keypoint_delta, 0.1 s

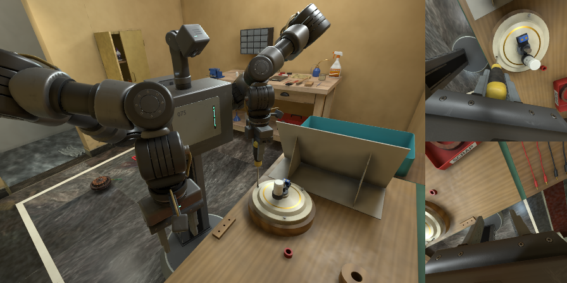R -98 387 289, 1 100 -1, -82 0 -57, 56. L 133 404 622, 0 100 1, 25 0 -97, 29. Base. Camera 634, -3 48 88, 100 7 0

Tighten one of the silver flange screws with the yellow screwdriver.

R500500499 L502503501479500528516500472 B500500500
